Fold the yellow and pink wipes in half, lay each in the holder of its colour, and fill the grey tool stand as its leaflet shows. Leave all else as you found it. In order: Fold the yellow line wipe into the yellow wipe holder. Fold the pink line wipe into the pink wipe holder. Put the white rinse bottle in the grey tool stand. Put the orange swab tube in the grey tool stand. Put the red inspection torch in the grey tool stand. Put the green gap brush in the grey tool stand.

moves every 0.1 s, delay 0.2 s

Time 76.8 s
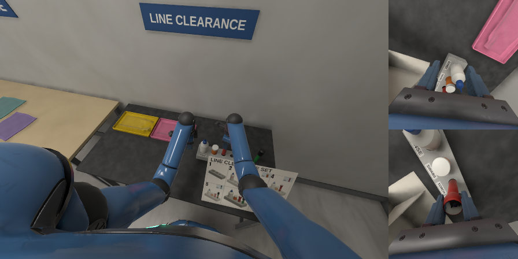C552 R549691369501600500549500587035e552634289 L493678365504599509498491600056e463648290

R500504500
R500505499
R500505499
R500505500
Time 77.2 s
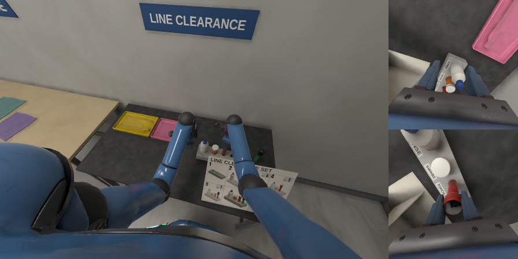C552 R549693369501600500549500587035e552634289 L493678365504599509498491600056e463648290

R500504500
R500504500
R500505500
R500504500
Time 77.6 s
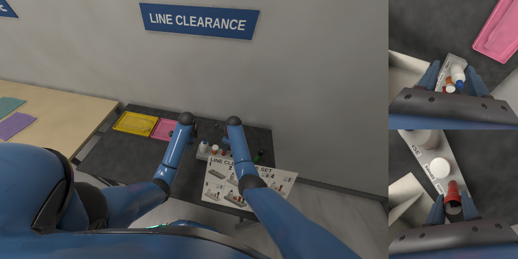C552 R549696369501600500549500587035e552634289 L493678365504599509498491600056e463648290

R500504499
R500505499
R500505500
R500504500
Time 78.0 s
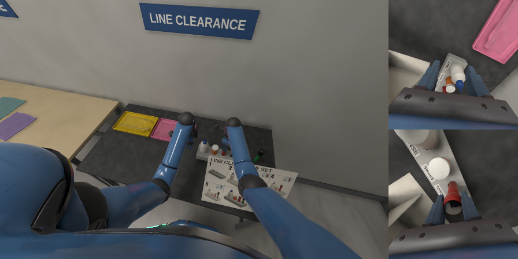C552 R549698369501600500549500587035e552634289 L493678365504599509498491600056e463648290

R500504500
R500505499
R500504500
R500504499
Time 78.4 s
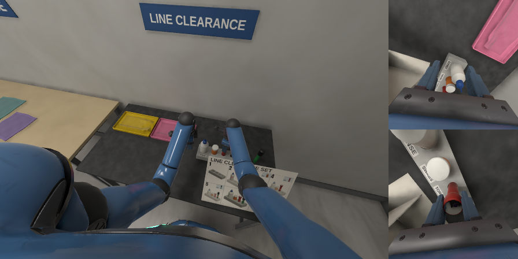C552 R549701369501600500549500587035e552634290 L493678365504599509498491600056e463648290

R499502500
hold
R500501500
hold
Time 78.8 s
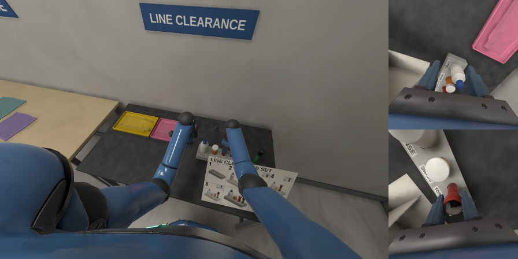C551 R549701370501600500549500587035e552634290 L493678365504599509498491600056e463648290

hold
R500500500
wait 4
R500499500
hold
hold
hold
R500500500500500500515
hold
hold
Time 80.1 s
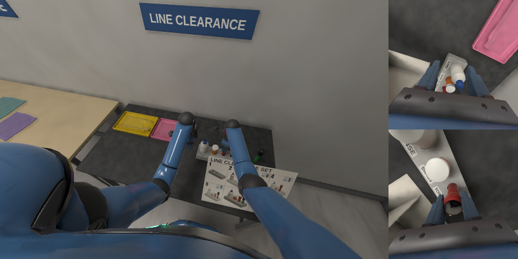C552 R549701369501600500549500587035e552634290 L493678365504599509498491600056e463648290

hold
hold
hold
R500495499
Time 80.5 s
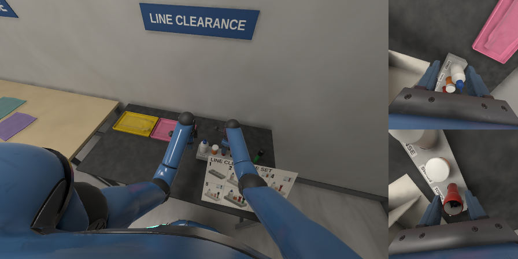C552 R549701369501600500549500587050e552634290 L493678365504599509498491600056e463648290

R500484499
R502476498500501500500
R508474498500502500500
R519477497500503500500
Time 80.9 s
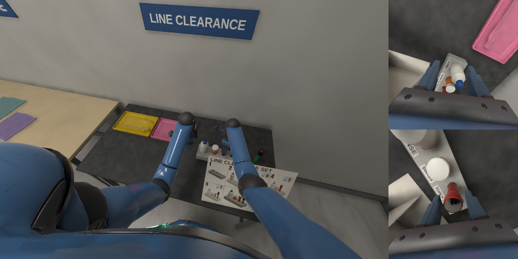C552 R549695369501600500549500587050e553635289 L493678365504599509498491600056e463648290

R534483495500505500500
R547488493500507501504
R552490491500507501500
R554492491500507500500
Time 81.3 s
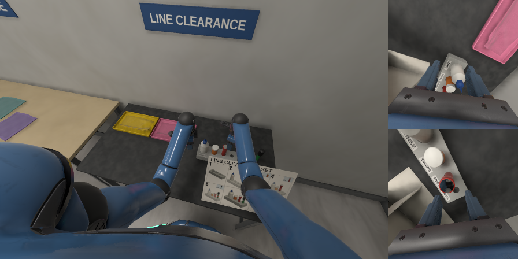C552 R561688368500600500555499584050e559636287 L493678365504599509498491600056e464648290

R554493492500507499500
R553493492500507499500
R550495491500506500500
R545498491500506500500
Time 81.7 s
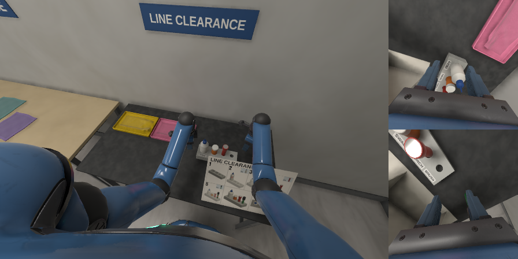C552 R587684364500600501565499576054e568636286 L493678365504599509498491600056e463648290

R534500493499504500500
R521500496499503500500
R509500499
R502500499
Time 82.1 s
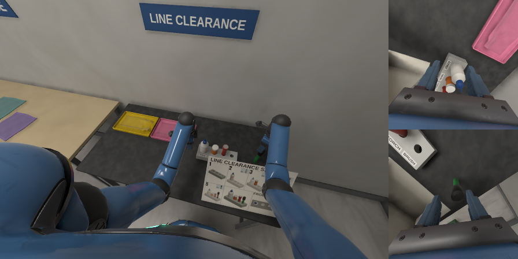C552 R602683361499600500569501572054e575634286 L493678365504599509498491600056e463648290

hold
hold
hold
R500511501
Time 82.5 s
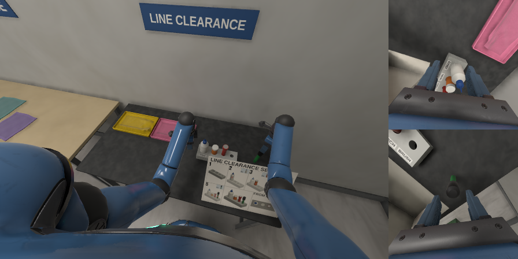C552 R604683361500600500570500571054e576634286 L493678365504599509498491600056e464648290

R500522501500499499500
R499528501
R499529501
R500523500
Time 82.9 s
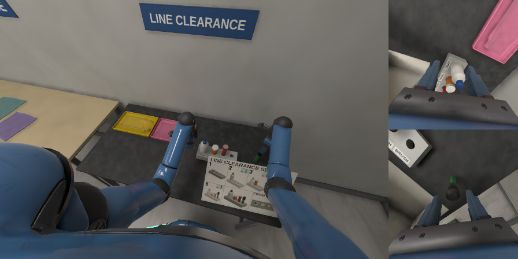C552 R603690361500600500569500572054e575634286 L493678365504599509498491600056e463648290

R500515500501500500500
R500508500
hold
hold
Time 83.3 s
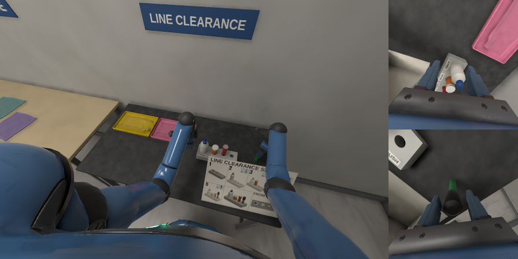C552 R603700361500600500569500572054e575634286 L493678365504599509498491600056e463648290

R500499499500500500475
hold
hold
hold
hold
